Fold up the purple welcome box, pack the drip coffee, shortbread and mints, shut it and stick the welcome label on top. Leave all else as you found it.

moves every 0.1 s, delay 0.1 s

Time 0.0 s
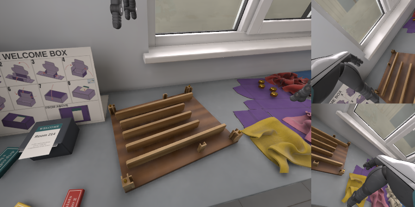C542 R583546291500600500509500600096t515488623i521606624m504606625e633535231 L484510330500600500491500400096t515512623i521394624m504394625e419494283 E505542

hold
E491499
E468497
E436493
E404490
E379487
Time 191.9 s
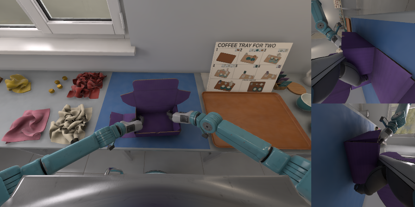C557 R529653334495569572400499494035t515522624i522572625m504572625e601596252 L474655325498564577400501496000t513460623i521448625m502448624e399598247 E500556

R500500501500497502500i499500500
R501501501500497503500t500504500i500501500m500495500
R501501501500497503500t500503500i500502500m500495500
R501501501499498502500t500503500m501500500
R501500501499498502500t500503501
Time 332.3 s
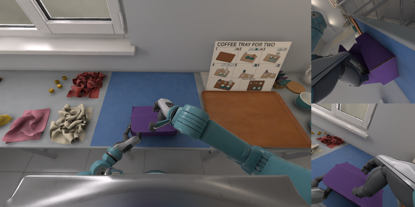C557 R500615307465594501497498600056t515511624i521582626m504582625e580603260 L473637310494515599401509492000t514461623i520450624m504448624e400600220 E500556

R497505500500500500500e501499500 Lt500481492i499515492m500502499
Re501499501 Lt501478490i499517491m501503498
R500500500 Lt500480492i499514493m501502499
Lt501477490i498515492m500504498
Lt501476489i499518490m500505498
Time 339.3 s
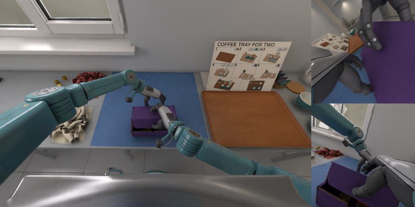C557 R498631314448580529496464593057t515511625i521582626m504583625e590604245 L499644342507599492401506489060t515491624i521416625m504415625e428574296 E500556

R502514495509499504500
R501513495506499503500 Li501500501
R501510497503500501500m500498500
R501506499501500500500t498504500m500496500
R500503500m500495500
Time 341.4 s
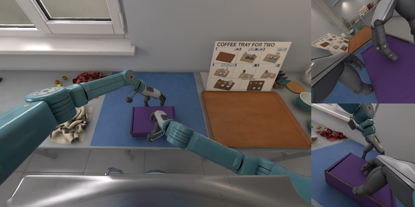C557 R497639310463593503496495600052t515512625i521582626m504577624e582605253 L499644342507599492401507489061t516491624i521415625m504415625e428574296 E500556

Rt500502500i500499500m500500501 Lt499498500i500502500m500501500
R501494501t500508500i500494500m500494501 L499490503t499493500i500507500m500507500
R502483501500500500500t500513500i500489500m500489501 L498476506500499500500t499489500i500513501m500512500
R507474502501497499500t500512500i500488500m500488500 L491465505501497499500t500489500i500512500m500512500e475480505
R515472503502493499500t500511500i500487500m500495500 L479461499503494496500t500496500i500503500m500501500e456479498
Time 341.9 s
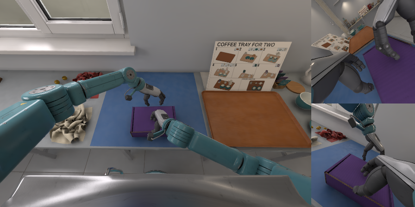C557 R497636310463593503496495600042t515518624i521577626m504572625e583605254 L498640343507599492401507489048t515485625i521422625m504421625e426572296 E500556

R524476506504486498500t500503500i500494500m500497500 L463466491506489492500t500502500i500501500m500501500
R530483509505477497500t500503500i500495500 L449475483509482487500t500498500i500502500m500503500
R532489511506471496500i500497499 L441484476511478483500t501490498i500507499m500505499
R533491511506469496500t500509498i500492498m500496499 L439488473512478482500t500499500i500501500m500501500
R527494510505475497500t500502500i501500500m500499500 L451492477510482486500t500498500i500501500m500501500e451493445
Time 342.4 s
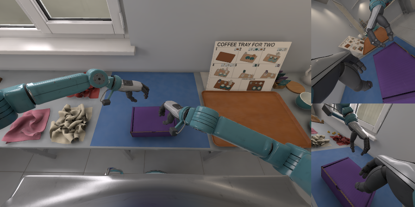C557 R510626313468595499464489593023t515527624i521565626m504565625e601592261 L478624338525596510410526467034t515478624i521429625m504429625e392565282 E500556

R518496508504483498500 L468496484507488490500t500489498i500507499m500505499
R512499506502488498500m500502500 L479499489505492493500t500499500i500501500m500501500
R510499505502490498500i500501500m500501500 L481500490504493494500t500502500i500498500
R510499505502490499500 L481500489504492494500
R510499504502489499500 L481500489505492494500
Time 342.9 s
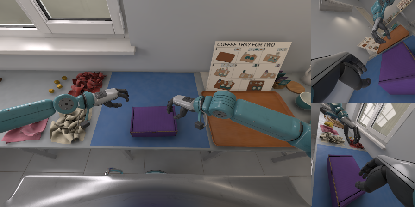C557 R520624317473596496436485575020t515529624i522564626m504564625e613578265 L461621330538588529426547452027t515473624i521432625m504431625e376564260 E500556

R510499504502490498500 L482500489505493494500
R509499504502490498500e505485507 L483500489505493494500
R509499505502490499500 L483500488505493494500
R509499505502490499500 L482501488505492494500
R509500505502490498500 L482501488505492494500
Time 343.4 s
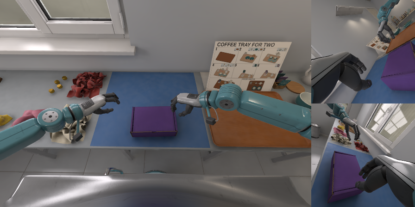C557 R526623319476597495422484561020t515529624i521564625m504564625e616571269 L451620325542580542439560448032t515477624i521430625m504430625e375575238 E500556

R509500505502489498500 L481501488505492493500
R512500508504483497500 L475501481507488490500e535529441
R517499511505477496500 L465501472509482487500
R518498512506473496500 L460501465511478485500
R517498513507470497500 L461503463512477484500
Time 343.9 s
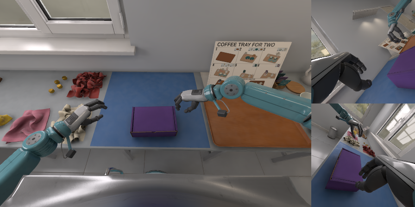C557 R533623324483599496406486531020t515529624i521564625m504564625e615566273 L436620314544564563466576445032t515477624i521430625m504430625e400593200 E500556

R514499513506472497500 L466503465511479485500
R511499512505476497500 L473503469509482487500
R507500507504483497500 L483502479506487491500
R503500503 L494501492503494495500
L500499500
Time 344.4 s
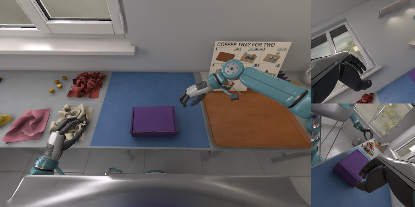C557 R539622329489599499401489489020t515529624i521564625m504564625e609567279 L421620299532545584500588453032t515477624i521430625m504430625e427597187 E500556

hold
hold
hold
hold
L501500501
hold
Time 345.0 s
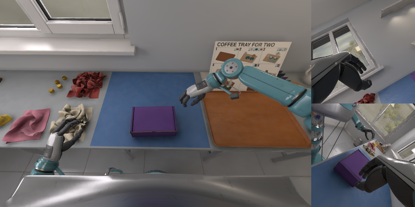C557 R539622329489599499401489489020t515529624i521564625m504564625e609567279 L421620299532544584501588453032t515477624i521430625m504430625e427597187 E500556

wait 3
B500503500
B500508500
B500512500
B500515500
B500518500
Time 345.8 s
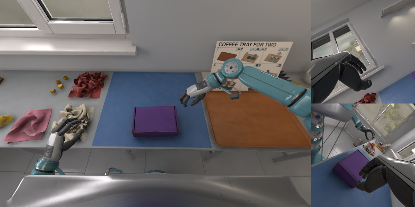C557 R540622329489599499401489489020t515529624i521564625m504564625e609567279 L421620299532544584501588453032t515477624i521430625m504430625e426597187 E500556

B500522500
B501525500
B501529500
B500532500
B500535500
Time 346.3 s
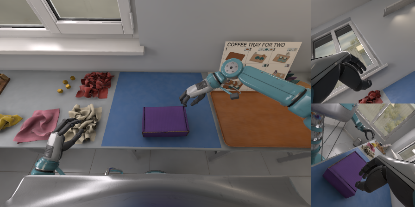C557 R539622329489599499401489489020t515529624i521564625m504564625e609567279 L421620299532544584501588453032t515477624i521430625m504430625e427597187 E500556

B500538499
B501541499
B501545500
B500548500
B500550500
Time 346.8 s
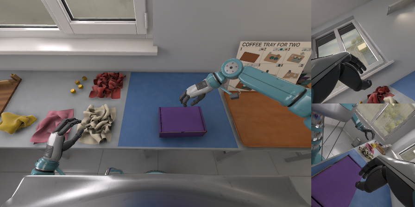C557 R539622329489599499401489489020t515529624i521564625m504564625e609567279 L421620299532544584501588453032t515477624i521430625m504430625e427597187 E500556

B501552500
B501555500
B501557500
B501560500
B500562500
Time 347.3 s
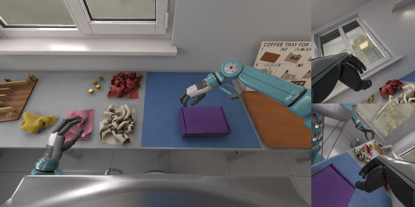C557 R539622329489599499401489489020t515529624i521564625m504564625e609567279 L421620299532544584501588453032t515477624i521430625m504430625e427597187 E500556

B500564499
B501565499
B501567500
B501568500
B501570500
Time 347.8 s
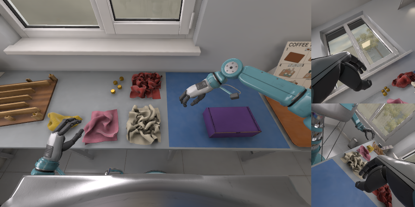C557 R539622329489599499401489489020t515529624i521564625m504564625e605567279 L421620299532544584501588453032t515477624i521430625m504430625e423597187 E500556

B501571500
B501572500
B501572499
B500573499
B500573500
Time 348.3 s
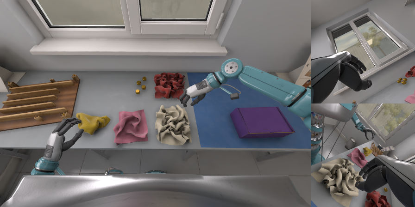C557 R540622329490599499401489489020t515529624i521564625m504564625e609567279 L421620299532544584501588453032t515477624i521430625m504430625e427597187 E500556

B501573500
B501574500
B501574500
B501573500
L500500500 B501572499
